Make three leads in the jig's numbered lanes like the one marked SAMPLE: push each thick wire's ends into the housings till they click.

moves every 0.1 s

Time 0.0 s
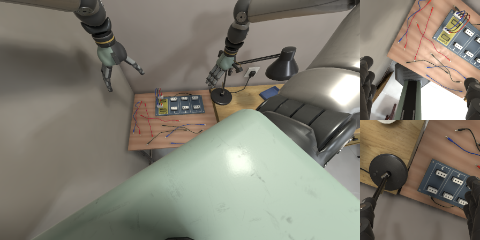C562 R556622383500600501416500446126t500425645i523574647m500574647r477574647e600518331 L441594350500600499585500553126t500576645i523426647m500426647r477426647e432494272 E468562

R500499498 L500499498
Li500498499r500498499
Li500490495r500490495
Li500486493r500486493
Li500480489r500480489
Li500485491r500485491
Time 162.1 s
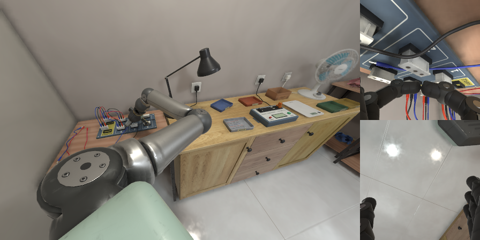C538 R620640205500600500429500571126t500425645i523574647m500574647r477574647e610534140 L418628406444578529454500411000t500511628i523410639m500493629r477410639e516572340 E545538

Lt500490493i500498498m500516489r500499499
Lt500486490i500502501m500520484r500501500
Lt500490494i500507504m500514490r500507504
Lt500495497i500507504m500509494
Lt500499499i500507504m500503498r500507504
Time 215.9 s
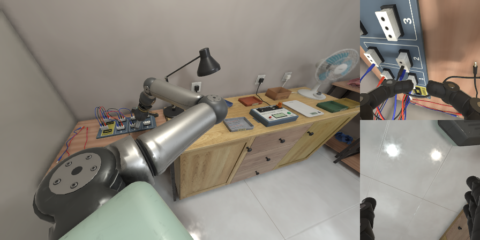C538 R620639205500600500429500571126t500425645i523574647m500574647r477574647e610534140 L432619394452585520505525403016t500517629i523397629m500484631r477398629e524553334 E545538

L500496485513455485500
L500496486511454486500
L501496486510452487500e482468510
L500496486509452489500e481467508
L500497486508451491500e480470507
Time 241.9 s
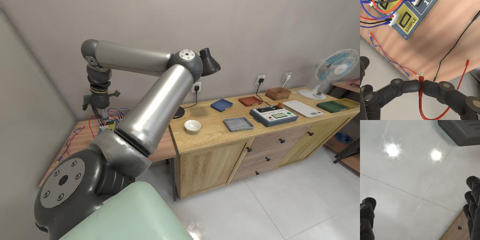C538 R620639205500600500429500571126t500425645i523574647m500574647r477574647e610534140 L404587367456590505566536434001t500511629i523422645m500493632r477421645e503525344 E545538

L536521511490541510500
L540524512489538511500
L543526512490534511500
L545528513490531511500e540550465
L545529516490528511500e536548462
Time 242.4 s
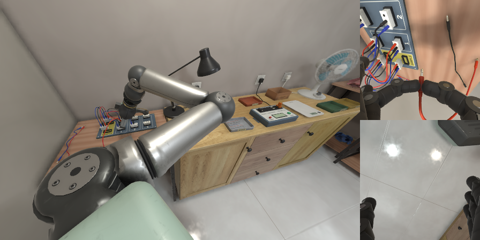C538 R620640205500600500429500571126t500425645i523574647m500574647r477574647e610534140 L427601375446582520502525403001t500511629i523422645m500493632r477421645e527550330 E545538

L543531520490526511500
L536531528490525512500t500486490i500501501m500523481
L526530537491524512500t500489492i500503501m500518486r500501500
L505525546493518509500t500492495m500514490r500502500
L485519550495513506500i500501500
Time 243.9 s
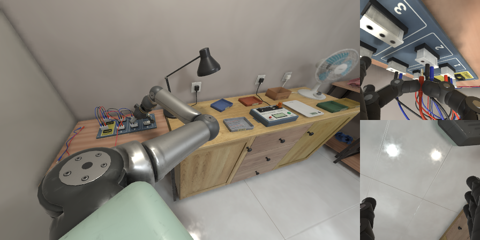C538 R620639205500600500429500571126t500425645i523574647m500574647r477574647e610534140 L426622407441574532454502411001t500512629i523423645m500493632r477424646e522574333 E545538

hold
hold
hold
hold
L498503500500500501500
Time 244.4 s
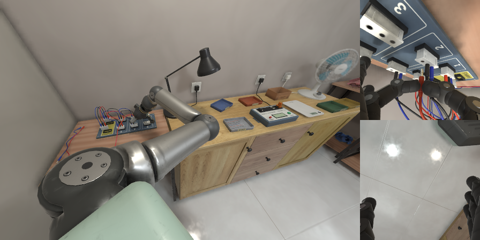C538 R620639205500600500429500571126t500425645i523574647m500574647r477574647e610534140 L426622407441574532454502411001t500512629i523423646m500493632r477423645e522574334 E545538

L498507500
L498509500
L498509500
L498508500
L499507500
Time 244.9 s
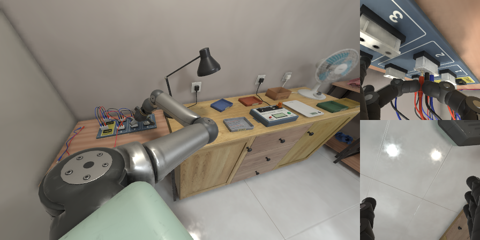C538 R620639205500600500429500571126t500425645i523574647m500574647r477574647e610534140 L425626407440573532454501411001t500512629i523423646m500493632r477423645e521578333 E545538

L499506499t500492495i500499500m500514490r500499500
L500507499t500490494m500516489
Lt500488493m500518487
L499504500t500487491m500521485
Lt500485490i500500499m500522483
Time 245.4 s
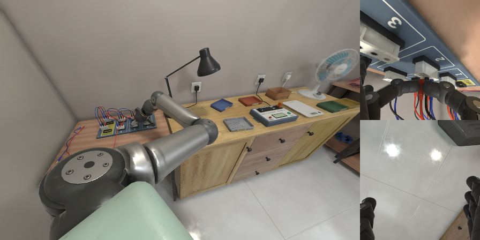C538 R620639205500600500429500571126t500425645i523574647m500574647r477574647e610534140 L425628407440573532454501411001t500512630i523422646m500493631r477422645e521579333 E545538

Lt500484488m500524480
L499501500
hold
Lt500485489m500522483
Lt500484488i500500501m500524481
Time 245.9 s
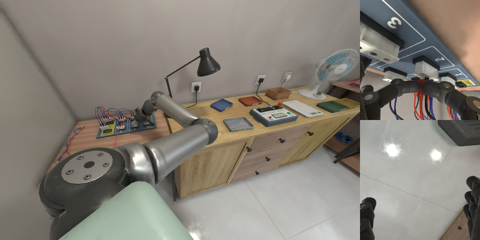C538 R620639205500600500429500571126t500425645i523574647m500574647r477574647e610534140 L425628407440573532454501411001t500512630i523422645m500493631r477422645e521579333 E545538

hold
hold
Li500501500
hold
Lm500523482
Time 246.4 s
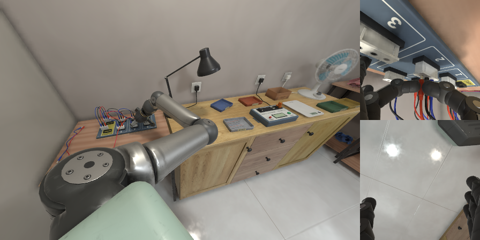C538 R620639205500600500429500571126t500425645i523574647m500574647r477574647e610534140 L425628407440573532454501411001t500512630i523423645m500493631r477422645e521579333 E545538

Lt500492495m500512493
L499500500t500501500m500501500
Lm500499500
L499500500t500501500
Lt500502500m500498500
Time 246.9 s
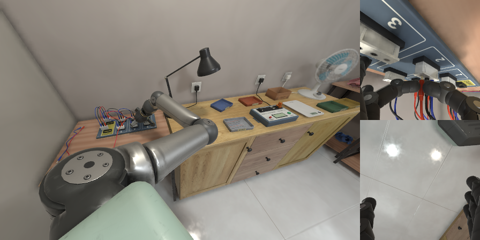C538 R620639205500600500429500571126t500425645i523574647m500574647r477574647e610534140 L426628407440573532454501411003t500513630i523423645m500493631r477422645e521579333 E545538

L499499500i500498500m500497500r500498499
Lt500505500i500488494m500493500r500489495
Lt500503499i500484491r500486492
Lt500501499i500483489r500484490
Li500488491r500486490
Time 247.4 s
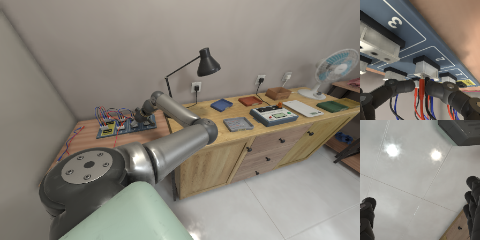C538 R620639205500600500429500571126t500425645i523574647m500574647r477574647e610534140 L426628407440573532454501411013t500516629i523405636m500486631r477407636e521579333 E545538

L498497500500500499500i500491493m500500499r500489492
L497492500499500497500i500494495r500494496
L496489501497500496500r500496497
L495489501497500496500i500498498
L496492500498500498500
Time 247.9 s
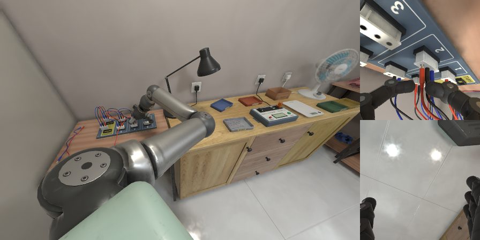C538 R620639205500600500429500571126t500425645i523574647m500574647r477574647e610534140 L424624407444577530454501411012t500516629i523398630m500486630r477398630e519574337 E545538

hold
hold
hold
Lt500496500m500504500
Lt500495500m500505500
hold
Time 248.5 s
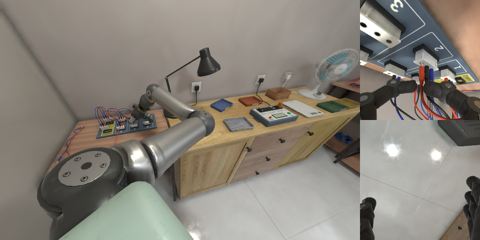C538 R620639205500600500429500571126t500425645i523574647m500574647r477574647e610534140 L424623407444578529454500411005t500513629i523398629m500490630r477399630e518573337 E545538

Lt500496500m500505500
Lt500496500m500505500
Lm500505500
L499500500t500500499m500501499
Lt500497497i500502502m500506496r500500499
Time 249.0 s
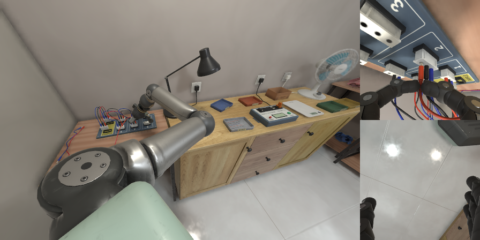C538 R620639205500600500429500571126t500425645i523574647m500574647r477574647e610534140 L424623407444578529454500411001t500511629i523398629m500492631r477399631e518573337 E545538

L499502500i500504503r500501501
L499503500t500496498i500505504m500506497r500501501
L500504499i500504504m500507497
L500506499t500496498i500503503m500508496r500501500
L500508499t500495498i500504503r500501501
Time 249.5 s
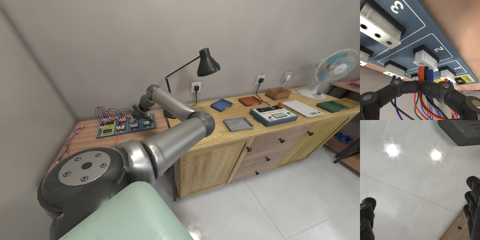C538 R620640205500600500429500571126t500425645i523574647m500574647r477574647e610534140 L424624408444577530454501411000t500510628i523403634m500493630r477402633e518573337 E545538

L499509500i500502501m500509496r500502501
L498510500t500494497i500501501m500510495r500504503
L498511500i500503502m500511494
L498512500t500493497r500505503
L497513501i500501501m500512494r500504503
